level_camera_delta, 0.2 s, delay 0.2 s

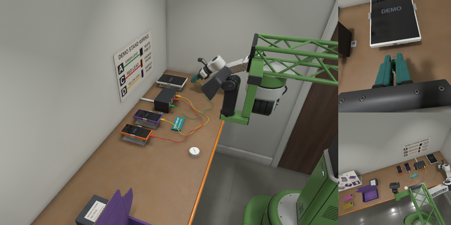R 168 831 1478, -68 70 23, 33 1 94, 12. Base. Camera 1740, 0 61 79, 100 1 0

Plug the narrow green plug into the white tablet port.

R471522512500505498488 B500500500
